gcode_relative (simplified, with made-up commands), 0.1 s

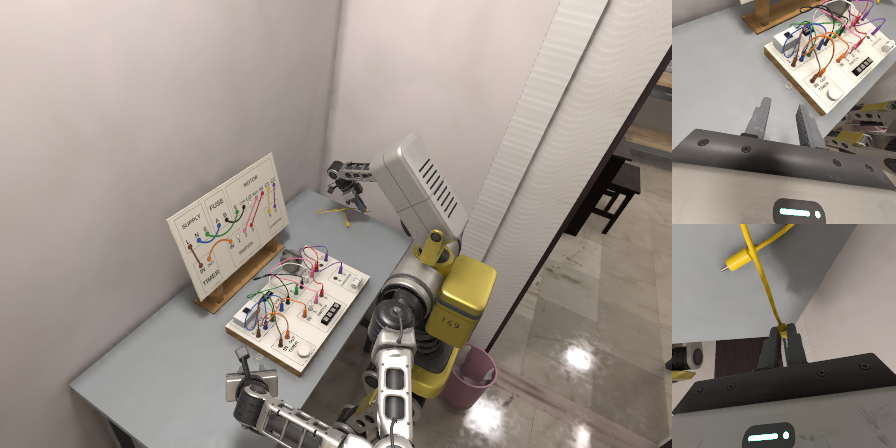R 427 -487 925, -60 -23 -77, 36 -93 0, 10. L 310 397 1018, 48 -58 -66, -77 -64 0, 36. Base. Camera -44 828 1960, 31 -71 -63, -86 -49 12

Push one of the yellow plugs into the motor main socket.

T1 G91 G1 X0.0 Y0.0 Z0.0 A0.0 B0.0 C0.0 S0.5
